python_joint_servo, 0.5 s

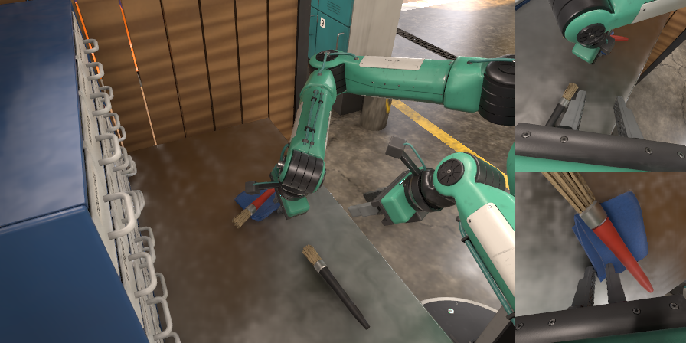R joints 74 59 -84 113 62 -109 54, 518 -392 21, -1 -48 -88, -2 -88 48, 16. L joints 90 8 -88 117 -123 59 50, 431 -205 160, 28 -65 -71, -92 -39 0, 40. Torso joints 617. Camera 796 188 673, -27 -71 -65, -92 38 -3
right.servo_j([1.291, 1.023, -1.473, 1.980, 1.088, -1.905, 0.936])
right.gripper.move(0.016)
left.servo_j([1.569, 0.148, -1.538, 2.042, -2.138, 1.034, 0.874])
left.gripper.move(0.040)
torso.move(0.617)

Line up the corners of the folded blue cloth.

right.servo_j([1.315, 1.024, -1.472, 1.988, 1.112, -1.918, 0.938])
left.servo_j([1.568, 0.148, -1.539, 2.043, -2.140, 1.034, 0.875])
